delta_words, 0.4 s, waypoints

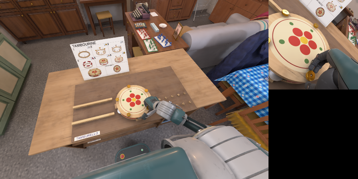R 96 644 263, 1 100 1, -39 0 92, 28, tips 15 25 124, 24 68 125, 6 69 125, -10 42 58, -22 40 54. Base. Camera 722, 0 84 54, 100 0 0

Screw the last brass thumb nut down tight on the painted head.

R left 4 up 2 away 2 ccw 45 open 1t500500500i500500500m500500500r500497506l501499506 B500500500
